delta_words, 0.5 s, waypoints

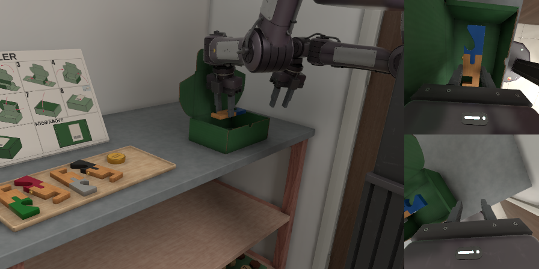R 296 306 1300, -15 97 19, 91 6 40, 44. L 99 320 1194, 12 98 14, 74 0 -67, 40. Base. Camera 422, 2 32 95, 100 -8 0

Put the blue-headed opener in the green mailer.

R right 0 L down 32 near 1 tipaway 0 close 9 B500500500
